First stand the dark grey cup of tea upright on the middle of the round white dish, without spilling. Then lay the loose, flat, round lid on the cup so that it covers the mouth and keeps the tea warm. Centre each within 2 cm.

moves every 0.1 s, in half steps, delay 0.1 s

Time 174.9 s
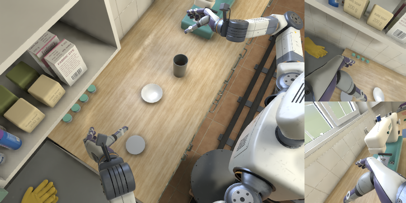C563 R534678435410542513518507598096t515488623i521606624m504606625r487607622l472604602e642689434 L460668310519557580596474495096t515512623i521394624m504394625r487393622l472396602e489692212

hold
R500508494500494496500
R503518486503484490500
R505526480505478486500
R508532476505474484500
R506534474505472482500
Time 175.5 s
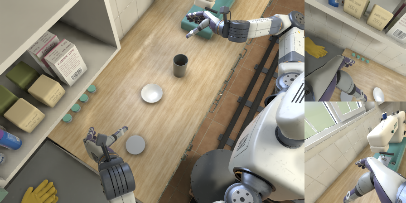C563 R535684430414550500502502600096t515488623i521606624m504606625r487607622l472604602e648687432 L460668310519557580596474495096t515512623i521394624m504394625r487393622l472396602e489692212

R506534474505470482500
R504532474505470482500
R504532474505470482500
R504534474505470482500
R504536474505470482500
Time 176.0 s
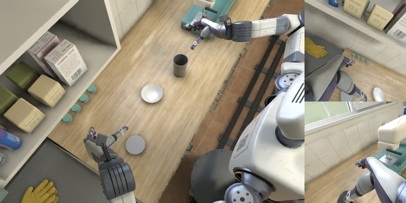C563 R536692423424562483478499598096t515488623i521606624m504606625r487607622l472604602e656684429 L460668310519557580596474495096t515512623i521394624m504394625r487393622l472396602e489692212

R504534476505472482500
R504534474505472482500
R504532476505472484500
R504530478505474484500
R503520484505482488500
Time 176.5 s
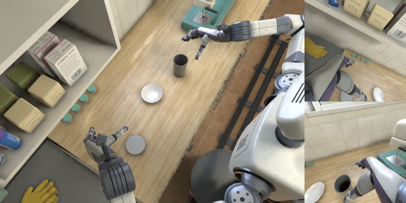C563 R538701416440574470455500589096t515488623i521606624m504606625r487607622l472604602e658684428 L460668310519557580596474495096t515512623i521394624m504394625r487393622l472396602e489692212

hold
R500502498
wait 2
R494506498
R484516493t500501500i500499500m500499500r500499500l500499500
R473532488t500502501r500495500l500497502
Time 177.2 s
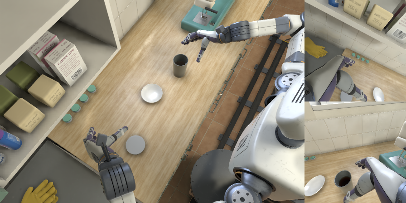C563 R537704414443576469452500588096t515488623i521605624m504606625r487606622l472604602e656685429 L460668310519557580596474495096t515512623i521394624m504394625r487393622l472396602e489692212

R463546483t500512503i500493502m500494500r500492500l500495503
R461550481t500508501i500492501m500495500r500495500l500498501
R463546481t500507500i500492500m500494500r500494500l500497502
R471536484t500508499i500490499m500488500r500488500l501489504
R479528486t500510500i500489500m500488500r500488500l500489504
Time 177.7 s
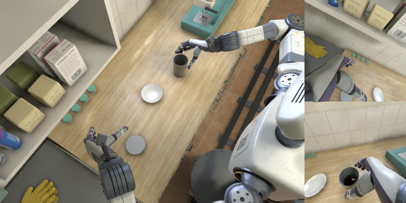C563 R528715410443575468452500588080t515500624i521593625m504597625r488594622l472596607e645693432 L459668310519557580596474495096t515512623i521394624m504394625r487393622l472396602e489692212

R489518491t500511500i500494500m500488500r500489500l500493503
R494508498t500505500i500494500m500495500r500495500l500495501
Rt500498500i500496500m500495500r500497500
Rt500502500i500498500m500501500r500497500l500496500
R500500500t500512500i500496500m500498500
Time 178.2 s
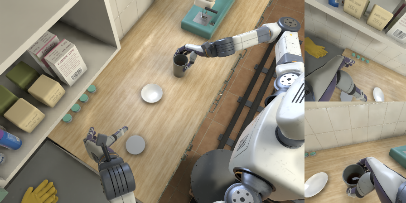C563 R526717409443576469452500588063t515506625i521584625m504585625r488583622l473585609e643695433 L460668310519557580596474495096t515512623i521394624m504394625r487393622l472396602e489692212

Rt501521498i500491499m500497499
Rt501521498i500490500m500495500
Rt501521497i499486499m500492499r500497500l500497500
Rt501516498i499489499m500493499l500496500
R498490500t500513499i500491500m500494499r500498500
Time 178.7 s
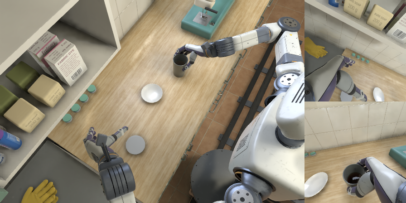C563 R526717409443576469452500588059t515510624i521584625m504585625r488581622l472581610e643695433 L460668310519557580596474495096t515512623i521394624m504394625r487393622l472396602e489692212

R496474498t500511499i500493500m500495500
R487458489t501510500i500494500m500496500
R476450478500498500500t501509500
R459456463500496500500t501508500e427506513
R443474450500496500500m501497500
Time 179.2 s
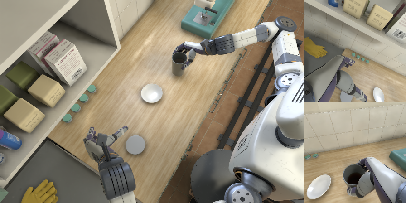C563 R522708405443576468451500587060t514509625i521584625m503584626r487581622l472580609e633696435 L460668310519557580596474495096t515512623i521394624m504394625r487393622l472396602e489692212

R432490441500496500500
R428496437500496500500t502512499i500493499m501496499
R428498437500496502500m500496499
R430504437500496502500
R434508441500496500500t501511499i499494500
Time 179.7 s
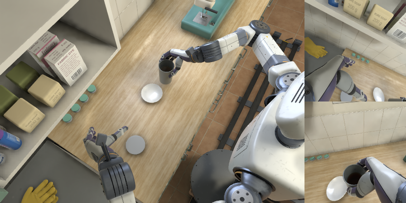C563 R506707391444575466448500585060t515509624i521583625m504584625r487581622l472580609e605701433 L459668310519557579596474495096t515512623i521394624m504394625r487393622l472396602e489692212

R438510443500496500500t501509499i499495500m500497499
R447510454500496500500t501508500i500496500
R462510465t501507500m500498500
R481506481t501506500i500496500
Ri500495500
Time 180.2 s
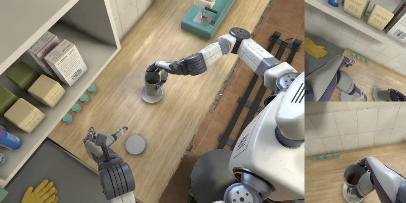C563 R492710379445576464445500584060t515509624i521584625m504585625r487581622l472580609e590704427 L459668310519557580596474495096t515512623i521394624m504394625r487393622l472396602e489692212

R500498500t501508500
hold
hold
R500506500
R500520500t502508500
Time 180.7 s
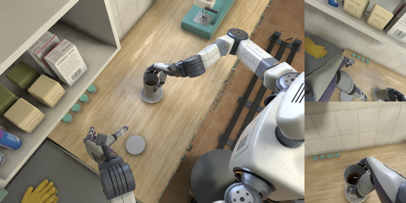C563 R492710378445575464445500584060t515509624i521584625m504585625r487581622l472580609e590704427 L459668310519557580596474495096t515512623i521394624m504394625r487393622l472396602e489692212

R500528500
R500524500
R500516500t500504500i500497500m500499500
R500508500t499500500i500501500m500501500r500501500
R500504500t499498500i500502500m500503500r500503500l500503500
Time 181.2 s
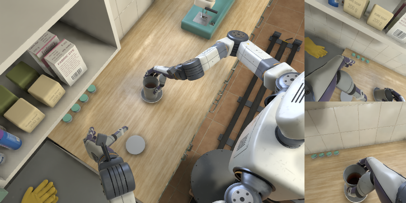C563 R491716378445575464445500584061t515508624i521584625m504585625r487581622l472580609e591707427 L459668310519557580596474495096t515512623i521394624m504394625r487393622l472396602e489692212

Rt500496500i500505500m500505500r500505500
Rt500489500i500512500m500511500r500515500l500515497
Rt500480498i500517500m500519500r500521500l499522493
Rt500484498
R502498500i500507499r500509499l500508496
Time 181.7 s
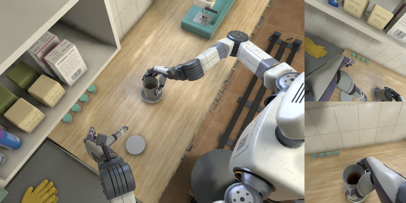C563 R491716378445575464445500584094t515492624i521601626m503602626r487600622l472600605e591707427 L460668310519557580596474495096t515512623i521394624m504394625r487393622l472396602e489692212

R502480500t500498500i500503499r500504500l500502499
R500456498
R493430485504492498500r500501500l500501499
R488418467508484495500
R480426438515476491500
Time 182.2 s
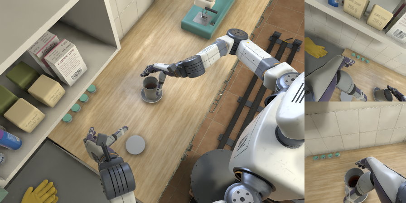C563 R491706377447577464443499582096t515487623i521606624m503606626r487607622l472603603e585700427 L460668310519557580596474495096t515512623i521394624m504394625r487393622l472396602e489692212

R474452414519472487500
R469484400519470485500
R467508395519470487500
R469530400519470487500
R471542404521468487500
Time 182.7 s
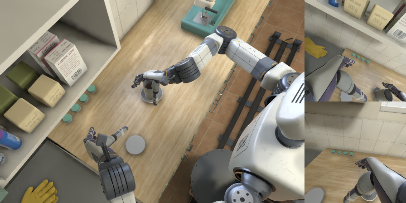C563 R485700354465587466424495564096t515487623i521606624m503606626r487607622l472601604e565690415 L459668310519557580596474495096t515512623i521394624m504394625r487393622l472396602e489692212

R473550406519468487500
R473554408519470487500
R472558410519470487500e447508434
R474558412519470487500
R477552424515474489500
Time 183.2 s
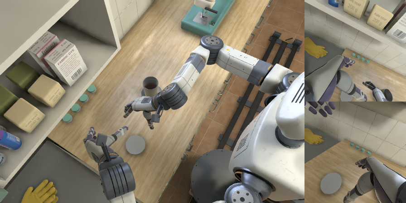C563 R478715328486596476407496537096t515487623i521606624m503606626r487607622l472601604e551690399 L460668310519557580596474495096t515512623i521394624m504394625r487393622l472396602e489692212

R484536443513482493500
R490520469506490496500
R497506488502496500500
hold
hold
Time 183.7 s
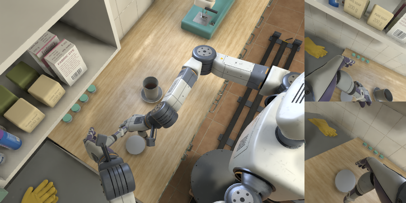C563 R476721320492598481404497529096t515487623i521606624m503606626r487607622l472601604e547690392 L460668310519557580596474495096t515512623i521394624m504394625r487393622l472396602e489692212

R495514490
R490530477e491502483
R490546473e491488485
R489550479t500508502i500495501m501494500r500494500l500495503e493478489
R495544490t500513502i500488501m501488500r500488500e495488492
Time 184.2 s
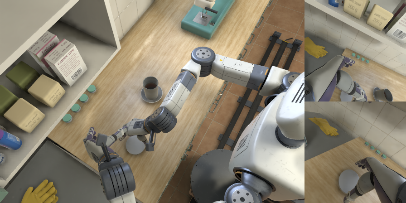C563 R474729315492598481404497529096t515489623i521604625m504605626r487605622l472600605e545688389 L459668310519557580596474495096t515512623i521394624m504394625r487393622l472396602e489692212

R498532496t500507501i500493501m500489500r500489500e498504496
R500516500i500496500m500496500r500495500l500498501e502508502
Ri500498500m500497500r500498500e500502500
Rt500499500i500498500m500499500r500496500l500496502
Rt500504501i500496500m500497500r500499500l500499500
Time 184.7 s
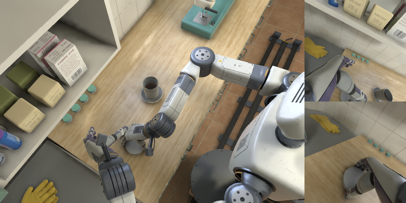C563 R473733315491598481404497529083t515496625i521594626m504595625r487593622l472595607e545689389 L460668310519557580596474495096t515512623i521394624m504394625r487393622l472396602e489692212

Rt500510502i500494501m500495500
hold
Rr500496500l500497502
hold
R500498500
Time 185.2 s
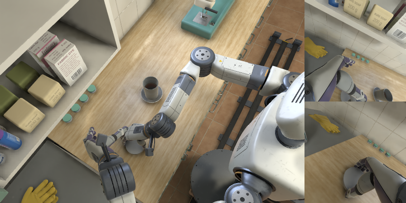C563 R473733315491598481404497529079t515499626i521592626m504594625r487590622l472592608e545688389 L460668310519557580596474495096t515512623i521394624m504394625r487393622l472396602e489692212

R500486502
R502468506
R506442523500504500500
R513424543500508500500
R519420568500512500500
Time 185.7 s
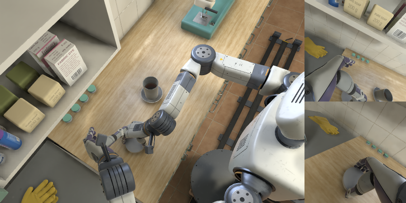C563 R475722319491598481405497531079t515499626i521592626m504594625r487590622l472591609e547683392 L459668310519557580596474495096t515512623i521394624m504394625r487393622l472396602e489692212

R524428584500512500500
R525434592500512500500
R525436592500510498500
R525438594500510498500
R527448598500512498500
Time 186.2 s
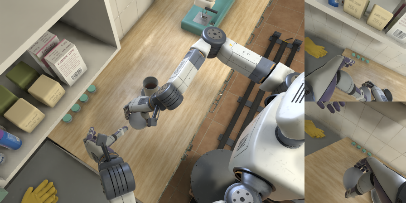C563 R480706340489598482408497540079t515499626i521592626m504594625r487590622l472591609e558674408 L460668310519557580596474495096t515512623i521394624m504394625r487393622l472396602e489692212

R529464602500512500500e560494558
R530482608500512500500e564508559
R532500609500512500500
R529510602500510500500
R524514582500508500500
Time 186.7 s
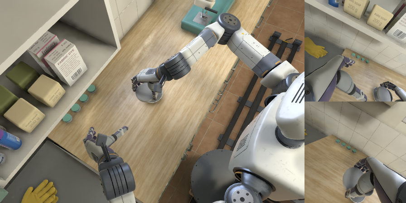C563 R488701367487598483413497550079t515499626i521592626m504594625r487590622l472591609e575675422 L460668310519557580596474495096t515512623i521394624m504394625r487393622l472396602e489692212

R516510559500506498500
R508506531
hold
R500500500
hold
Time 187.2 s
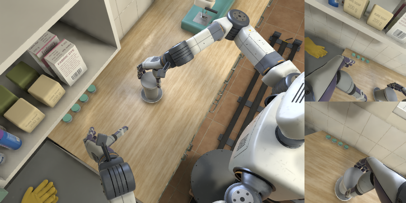C563 R491702377487598483415498552079t515499626i521592626m504594625r487590622l472591609e580676426 L459668310519557580596474495096t515512623i521394624m504394625r487393622l472396602e489692212

R500500500
R500508500
R500516498
R500520498
R500518498
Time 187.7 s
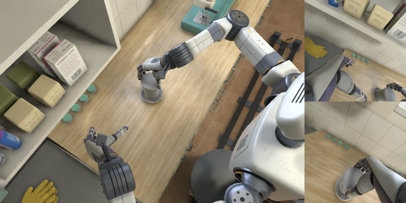C563 R491705377487598483415498552079t515499626i521592626m504594625r487590622l472591609e580677426 L460668310519557580596474495096t515512623i521394624m504394625r487393622l472396602e489692212

R500516500
R500516500t499505501i499497500m500497500
R500512500t500502500i500499500m500499500
Rt500499500i500501500m500501500r500501500l500501500
R500502500t500498499i500504500m500504500r500504500l500503499
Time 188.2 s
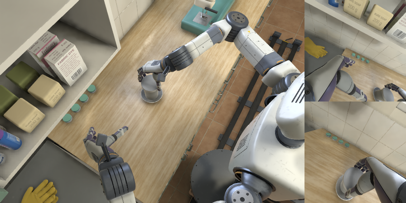C563 R491708377487598483415498552082t515497626i521592626m504595625r487590622l472591608e580679426 L460668310519557580596474495096t515512623i521394624m504394625r487393622l472396602e489692212

Rt500496499i500506500m500506500r500506500l500505498
Rt500494499i500510499m500511500r500514500l501509496
Rt500493499i500509499r500512500
Rt500495499r500509500l500507496
R500490500t500497499i500502499l499505497
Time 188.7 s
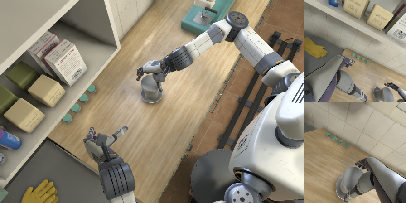C563 R491708377487598483415498552096t515490624i521603625m504606625r487606622l473600604e580679426 L460668310519557580596474495096t515512623i521394624m504394625r487393622l472396602e489692212

R502468500498500502500i500502499
R510446505492502505500i500503499
R531436518481504513500t500499500
R554442534471504518500
R573458545466502520500
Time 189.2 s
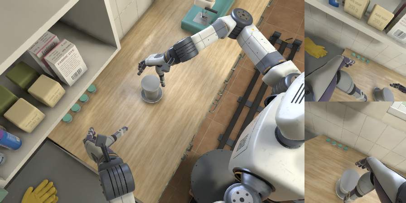C563 R496696380479594472416497554096t515488623i521605624m504606625r487607622l473601604e589678430 L459668310519557580596474495096t515512623i521394624m504394625r487393622l472396602e489692212

R583472550464502519500
R585478550464502519500
R579480546466504520500
R567482537473502516500
R548486528481502511500
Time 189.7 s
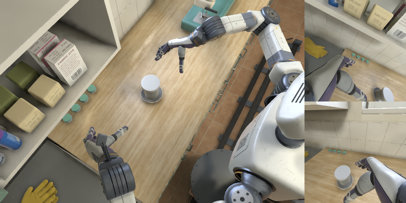C563 R515689391463577448418499557096t515488623i521605624m504606625r487607622l473601604e622685437 L460668310519557580596474495096t515512623i521394624m504394625r487393622l472396602e489692212

R523492514
R504500504
hold
hold
hold
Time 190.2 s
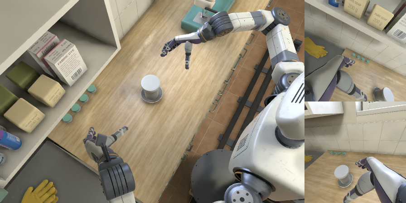C563 R518688392462575445418500557096t515488623i521605624m504606625r487607622l473601604e628685436 L459668310519557580596474495096t515512623i521394624m504394625r487393622l472396602e489692212

hold
hold
hold
hold
hold
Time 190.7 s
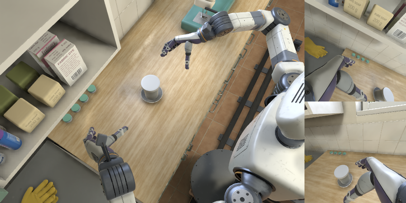C563 R518688392462575445418500557096t515488623i521605624m504606625r487607622l473601604e628685436 L459668310519557580596474495096t515512623i521394624m504394625r487393622l472396602e489692212

hold
hold
hold
